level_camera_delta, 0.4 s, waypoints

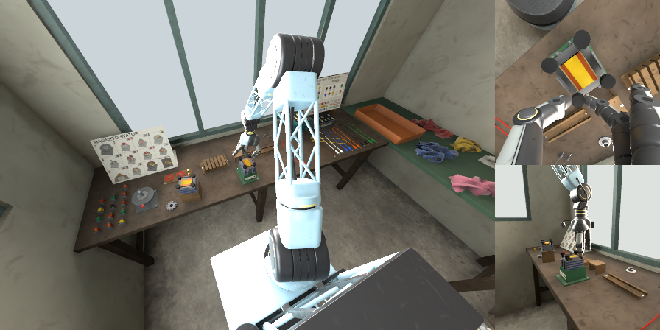R 15 772 756, 0 100 0, -96 0 29, 21, tips 0 -22 176, 30 101 174, 0 22 179, -30 95 176. Camera 925, 0 76 65, 100 0 0

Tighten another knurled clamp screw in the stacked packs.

R500499500500501500507t500496499i500505497m500503499r500506497
